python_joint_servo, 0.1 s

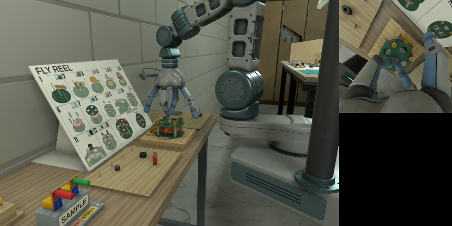R joints -34 21 -10 130 0 59 79, 448 152 95, 0 0 -100, 41 -91 0, 1, tips 0 -9 156, 97 0 156, 0 11 156, -98 0 156. Torso joints 583. Base. Camera -233 713 317, 75 -62 -25, -64 -77 -1
arm.servo_j([-0.600, 0.375, -0.166, 2.268, -0.003, 1.037, 1.373])
arm.gripper.move(0.001)
arm.move_thumb(0.000, -0.009, 0.156)
arm.move_index(0.097, 0.000, 0.156)
arm.move_middle(0.000, 0.011, 0.156)
arm.move_ring(-0.098, 0.000, 0.156)
torso.move(0.583)
base.move(0.000, 0.000, 0.000)

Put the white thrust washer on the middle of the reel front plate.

arm.servo_j([-0.602, 0.376, -0.152, 2.300, -0.002, 0.990, 1.373])
arm.gripper.move(0.000)
arm.move_thumb(0.000, -0.004, 0.153)
arm.move_middle(0.000, 0.001, 0.151)
